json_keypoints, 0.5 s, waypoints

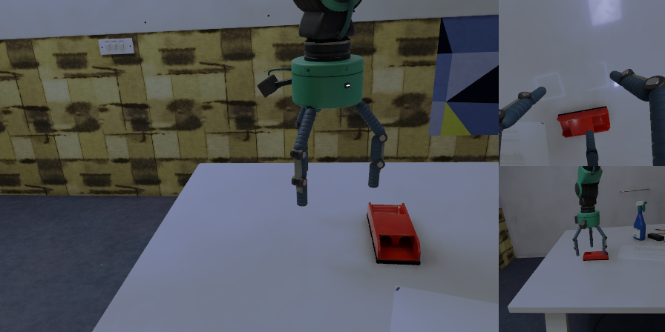R 787 -245 841, 0 0 -100, 26 96 0, 128. Camera 335 -662 1128, 55 75 -38, 79 -61 -6
{"arm": {"points": [786.7, -244.8, 961.0, 767.7, -316.4, 841.0, 806.6, -173.7, 841.0]}}

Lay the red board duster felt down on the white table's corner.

{"arm": {"points": [829.4, -307.3, 926.1, 809.5, -378.5, 806.1, 849.9, -236.1, 806.2]}}
